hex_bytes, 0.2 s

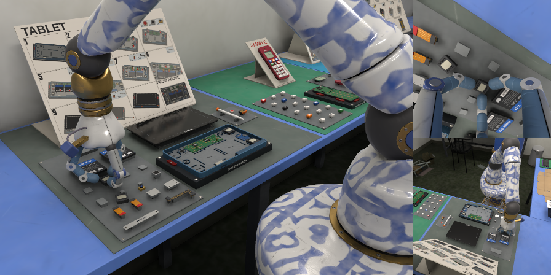R -202 413 635, 0 100 -1, -67 1 74, 26, tips 0 -22 132, 18 11 132, -18 10 132. Base. Camera 419, 0 45 89, 100 1 0

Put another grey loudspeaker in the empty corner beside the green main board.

8008008007F8805800DFF8008307F47CC7E07E683F7E47E6800800800
